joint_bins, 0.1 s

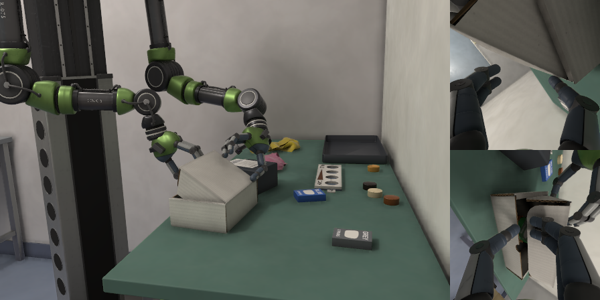R joints -50 -10 95 -6 -73 26, 407 76 94, 73 34 -59, 53 25 81, 15, tips 0 -17 144, 12 16 146, -12 15 145. L joints 12 -3 84 33 -58 -119, 519 130 118, 28 -88 -39, 46 48 -75, 79, tips 0 48 145, 12 -47 147, -12 -48 147. Torso joints 781. Base. Camera 1206 -639 374, -68 70 -20, 72 69 -4

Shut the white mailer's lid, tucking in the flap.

128 126 133 129 123 127 59 128 128 128 128 129 129 128 130 129 128 128 128 128 128 128 180 128 128 128 128 128 128 128 128 128 128 128 128 128
